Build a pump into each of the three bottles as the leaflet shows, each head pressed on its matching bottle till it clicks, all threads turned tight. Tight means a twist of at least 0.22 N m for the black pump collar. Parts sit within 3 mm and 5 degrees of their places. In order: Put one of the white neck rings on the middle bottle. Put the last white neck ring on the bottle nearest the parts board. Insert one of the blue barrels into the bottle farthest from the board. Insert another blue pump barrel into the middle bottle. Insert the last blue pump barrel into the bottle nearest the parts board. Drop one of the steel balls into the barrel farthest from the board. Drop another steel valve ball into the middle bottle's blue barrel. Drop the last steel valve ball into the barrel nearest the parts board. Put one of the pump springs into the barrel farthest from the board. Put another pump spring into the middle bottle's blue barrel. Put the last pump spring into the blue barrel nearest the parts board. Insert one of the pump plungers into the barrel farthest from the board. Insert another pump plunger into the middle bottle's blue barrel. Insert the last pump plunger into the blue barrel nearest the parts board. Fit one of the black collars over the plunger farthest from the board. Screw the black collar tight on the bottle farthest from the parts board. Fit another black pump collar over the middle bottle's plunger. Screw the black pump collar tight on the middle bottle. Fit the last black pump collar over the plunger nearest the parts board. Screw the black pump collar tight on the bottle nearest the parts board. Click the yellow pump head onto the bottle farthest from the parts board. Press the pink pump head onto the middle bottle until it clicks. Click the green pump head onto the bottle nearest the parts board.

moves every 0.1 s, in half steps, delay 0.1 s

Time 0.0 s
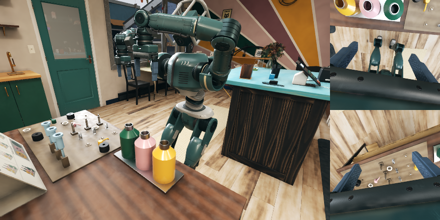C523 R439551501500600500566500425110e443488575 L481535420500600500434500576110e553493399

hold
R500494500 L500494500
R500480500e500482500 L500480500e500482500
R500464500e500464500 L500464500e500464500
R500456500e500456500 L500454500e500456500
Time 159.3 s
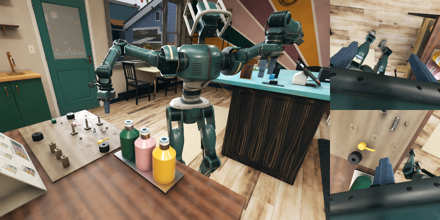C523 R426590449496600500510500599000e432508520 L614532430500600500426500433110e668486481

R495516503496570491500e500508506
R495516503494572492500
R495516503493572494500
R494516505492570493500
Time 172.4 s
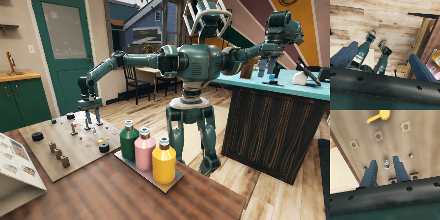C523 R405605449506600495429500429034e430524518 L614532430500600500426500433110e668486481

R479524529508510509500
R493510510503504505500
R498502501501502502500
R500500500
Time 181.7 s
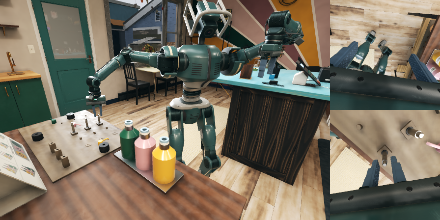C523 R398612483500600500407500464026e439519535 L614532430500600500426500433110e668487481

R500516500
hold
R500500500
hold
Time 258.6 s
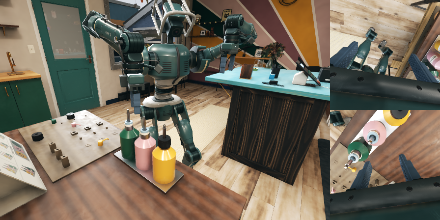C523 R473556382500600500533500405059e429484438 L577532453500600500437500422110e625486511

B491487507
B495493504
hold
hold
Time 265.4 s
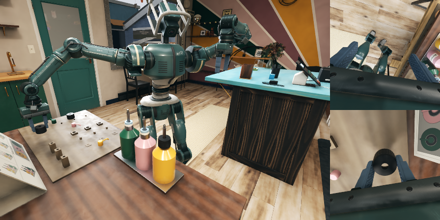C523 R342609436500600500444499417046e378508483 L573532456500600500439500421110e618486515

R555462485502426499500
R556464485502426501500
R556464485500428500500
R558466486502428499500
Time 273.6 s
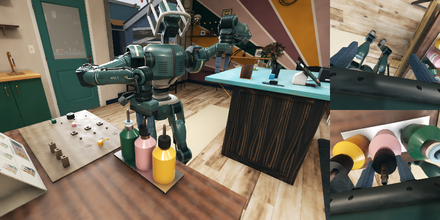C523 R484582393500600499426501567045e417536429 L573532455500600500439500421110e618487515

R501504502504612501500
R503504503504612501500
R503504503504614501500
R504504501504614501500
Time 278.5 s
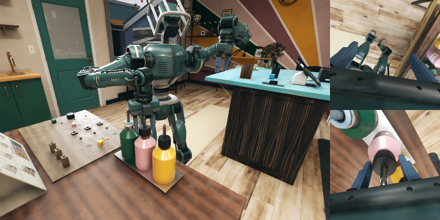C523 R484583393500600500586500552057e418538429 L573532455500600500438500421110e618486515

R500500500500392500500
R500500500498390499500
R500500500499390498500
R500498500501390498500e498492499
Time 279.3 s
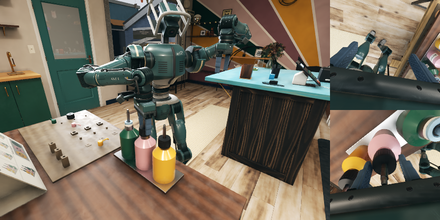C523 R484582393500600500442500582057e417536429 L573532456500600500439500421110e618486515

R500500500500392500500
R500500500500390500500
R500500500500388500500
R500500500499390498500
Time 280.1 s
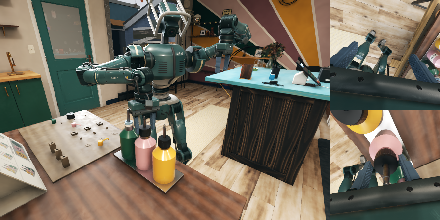C523 R484582393500600500422500438057e417534429 L573532456500600500439500421110e618486515

hold
R500500500
R500500500500500500495
hold
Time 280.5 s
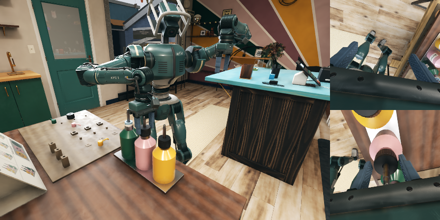C523 R484582393500600500434500425057e417534429 L573532456500600500439500421110e618486515

R500500500500500500495
hold
R502500501500500500495
hold
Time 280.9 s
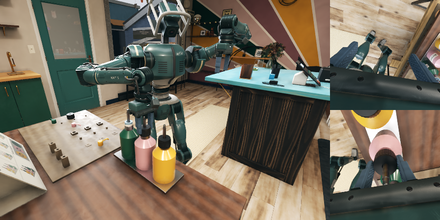C523 R484582393500600500434500425048e417534429 L573532455500600500439500421110e618486515

R503500503501500498495
hold
hold
R503500503500528500500
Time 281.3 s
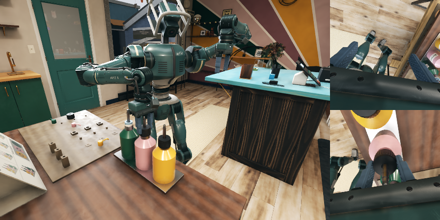C523 R484582392500600500433500425046e417534429 L573532455500600500439500421110e618486515

R503500503500572500500
R503500503502602501500
R503500503502610501500
R503500503502610501500
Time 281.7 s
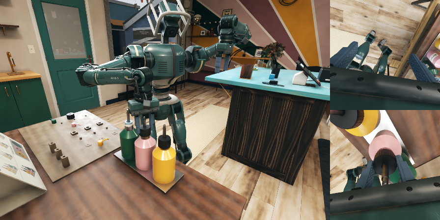C523 R484582392500600500408500461045e417535429 L573532455500600500439500421110e618486515

R501500502502610501500e500500500
R501500502502610501500
R501500502502610501500
R501500502502610501500
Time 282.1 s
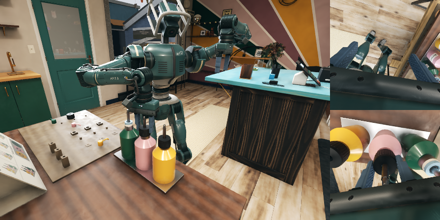C523 R484582392500600500409500541045e417536429 L573532455500600500439500421110e618486515

R501500502502612501500
R501500502502610501500e502498499
R501500502504610501500
R501500502504610501500
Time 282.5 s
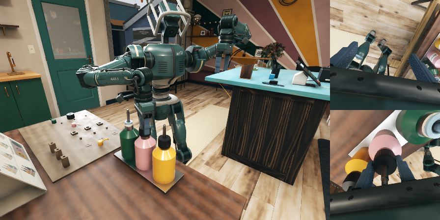C523 R484582392500600499467501595045e417536429 L573532455500600500439500421110e618486515

R501500502502610501500
R501500502502610501500
R501500502502610501500
R501500502502610499500e500500500
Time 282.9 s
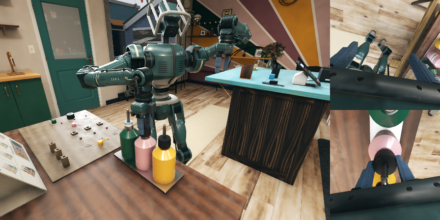C523 R484582392500600499547501588045e417538429 L573532455500600500439500421110e618486515

R501500502502610499500
R501500502502610501500
R501500502502608501500
R501500502502610501504
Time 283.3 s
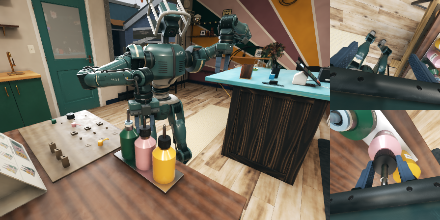C523 R484583392500600500597500526045e418538429 L573532455500600500439500421110e618486515

R501500502502610501500
R501500502500608500500e500500500
R501500502502610501500
R501500502502610501500
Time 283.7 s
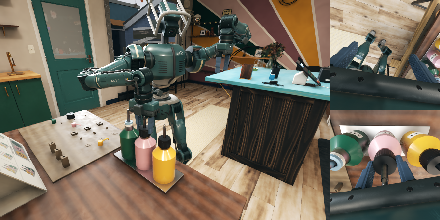C523 R484583392500600499585500448045e418539429 L573532455500600500439500421110e618486515

R501500502502608501500
R501500502502608501500
R501500502502610501500e502502499
R501500502502582501500
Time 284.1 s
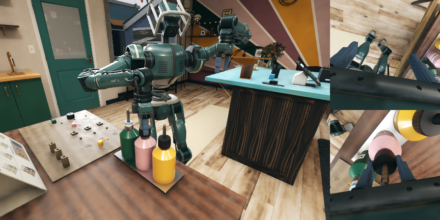C523 R484583392500600499520499402045e418541430 L573532455500600500439500421110e618486515

R501500502502536501500
R501500502502508501500
hold
R501500502502500501512
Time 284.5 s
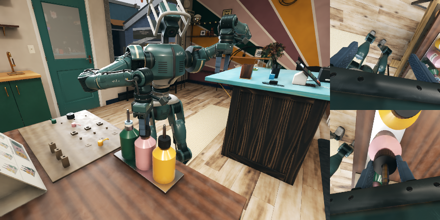C523 R484583392500600499483499401045e418541430 L573532455500600500439500421110e618486515

hold
hold
hold
hold
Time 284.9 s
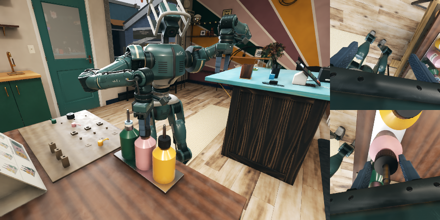C523 R484583393500600500483500401057e418541429 L573532456500600500439500421110e618486515

R500500500501470498500
R500500500501426498500
R498500499498400499500
R498500499498392499500
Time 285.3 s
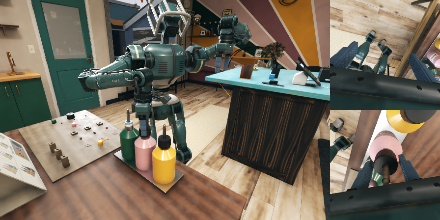C523 R484583393500600500509500400057e418541430 L573532456500600500439500421110e618486515

R500500500500390500500e498492499
R500500500500390500500
R501498498500390500500
R500500500501390498500
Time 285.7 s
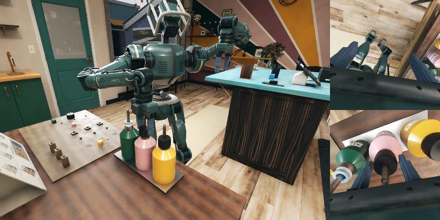C523 R484583393500600500578500438057e418540429 L573532456500600500439500421110e618486515

R502500501501390498500e498492499
R500500500498390499500
R500500500498390499500
R500500500500390500500
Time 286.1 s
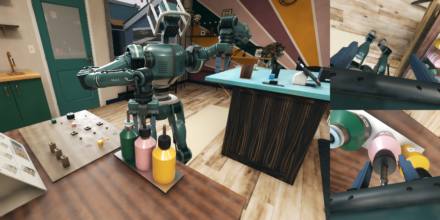C523 R484583393500600500599500515057e418538429 L573532456500600500439500421110e618486515

R500500500500390500500
R500500500500390500500e498492499
R500500500499390498500
R500500500499390498500
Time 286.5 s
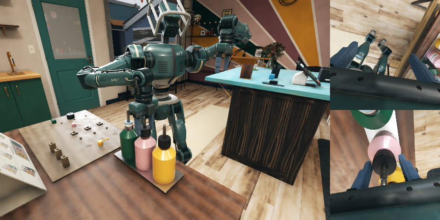C523 R484583393500600500557500582057e418538429 L573532456500600500439500421110e618486515

R500500500500390500500
R500500500500390500500
R501498498498390499500e498490499
R500498500498392499500
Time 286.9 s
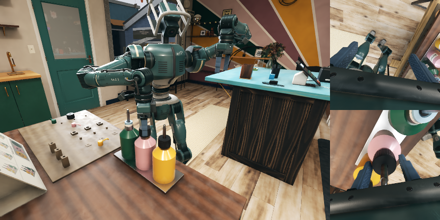C523 R484583393500600501478499598057e417537429 L573532456500600500439500421110e618486515

R500500500498390499500
R500502500500390500500
R500500500500390500500
R500500500501390498500
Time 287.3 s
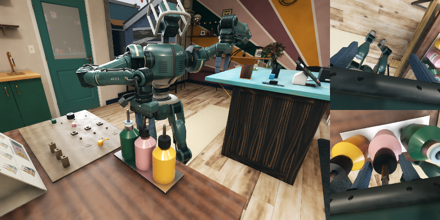C523 R484583393500600500414500551057e417536429 L573532456500600500439500421110e618486515

R500500500499390498500e498492499
R500500500498390499500
R500498500498388499500
R500500500500390500500
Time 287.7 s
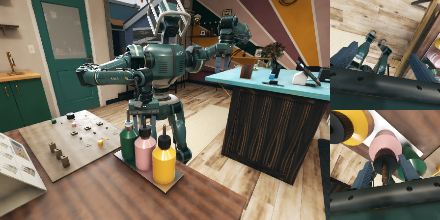C523 R484583393500600500404500472057e417535429 L573532456500600500439500421110e618486515

R500500500500418500500
R500500500500462500500
R500500500
hold
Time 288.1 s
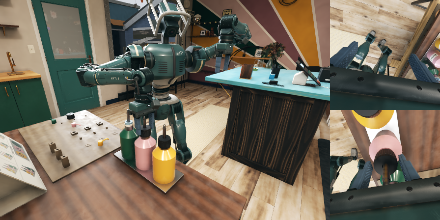C523 R484583393500600500435500424057e417535429 L573532456500600500439500421110e618486515

hold
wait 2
R498502501
hold
hold
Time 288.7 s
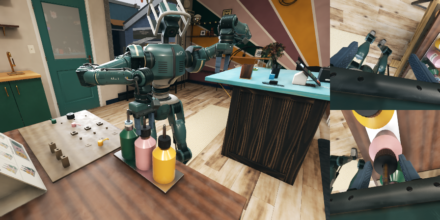C523 R484583393500600500435500424057e417535429 L573532456500600500439500421110e618486515

R500500500501500498495
hold
R500500500500500500495
hold
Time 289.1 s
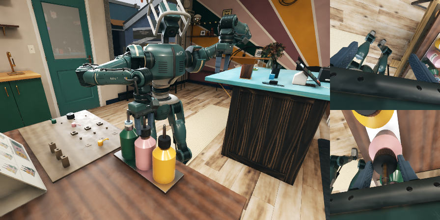C523 R483583393500600500435501424052e416535429 L573532456500600500439500421110e618486515

R502500501500500500495
hold
hold
R502500501500528500495
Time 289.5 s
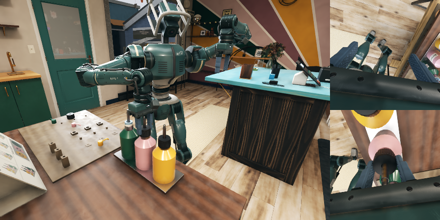C523 R483583393500600500435500424046e417535429 L573532455500600500439500421110e618486515

R502500501500572500500e500498500
R502500501500600500500
R502500501502608501500
R500500500502610501500
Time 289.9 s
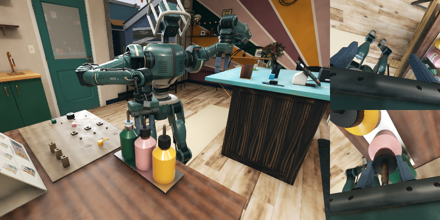C523 R483583393500600500409500459045e417535429 L573532456500600500438500421110e618486515

R500500500502612501500e502500499
R500500500501610502500
R500500500501610502500
R500500500501610502500
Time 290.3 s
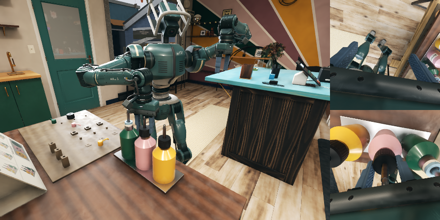C523 R484583393501600500408501539045e417536429 L573532456500600500439500421110e618486515

R498500499502610501500
R498500501502610501500e500500500
R498500501501610502500
R498500501504612501500
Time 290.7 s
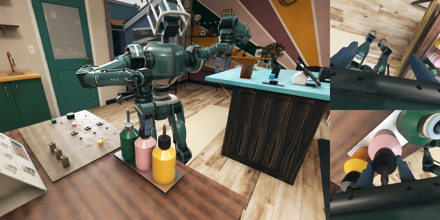C523 R484583393501600499466501594045e417537429 L573532455500600500439500421110e618486515

R498500501504610501504
R498500501502610501500e500502500
R498500501502610501500
R497500503502610501500
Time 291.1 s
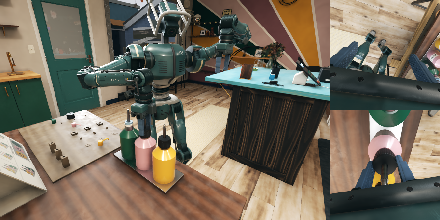C523 R484583392500600499546501589045e417538429 L573532455500600500439500421110e618486515

R497500503502610501500
R499500504502610501500e500500500
R499500504502612501500
R499500504504610499500
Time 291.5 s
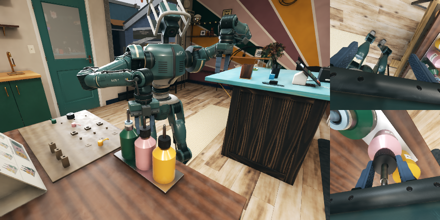C523 R484583392500600499596500527045e417538429 L573532455500600500439500421110e618486515

R499500504502610499500
R499500504502610501500
R499500504502610501500
R499500504502610501500e500500500
